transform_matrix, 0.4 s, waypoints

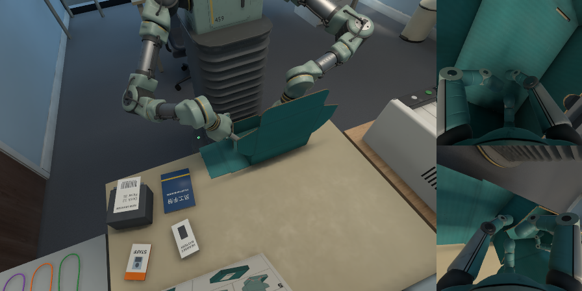R 434 -144 62, -16 45 -88, 8 89 44, 9, tips 0 0 147, 16 9 108, -16 10 109. L 456 27 18, 5 -31 -95, -48 -84 25, 9, tips 0 0 146, 16 -9 108, -17 -10 108. Base. Camera 906 -321 704, -57 15 -81, 35 93 -7
right matrix: -0.984 0.076 -0.161 0.434 -0.005 0.894 0.448 -0.144 0.178 0.442 -0.879 0.062; gripper: 0.009; thumb: 0.000 0.000 0.147; index: 0.016 0.009 0.108; middle: -0.016 0.010 0.109
left matrix: 0.878 -0.476 0.054 0.456 -0.439 -0.844 -0.310 0.027 0.193 0.248 -0.949 0.018; gripper: 0.009; thumb: 0.000 0.000 0.146; index: 0.016 -0.009 0.108; middle: -0.017 -0.010 0.108
base: 0.000 0.000 0.000

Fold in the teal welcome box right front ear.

right matrix: -0.968 0.092 -0.232 0.422 -0.020 0.897 0.441 -0.072 0.249 0.432 -0.867 0.060; thumb: 0.000 0.001 0.147; index: 0.017 0.010 0.109; middle: -0.016 0.009 0.109
left matrix: 0.879 -0.475 0.051 0.455 -0.439 -0.845 -0.304 0.028 0.187 0.245 -0.951 0.009; gripper: 0.013; thumb: 0.000 0.007 0.151
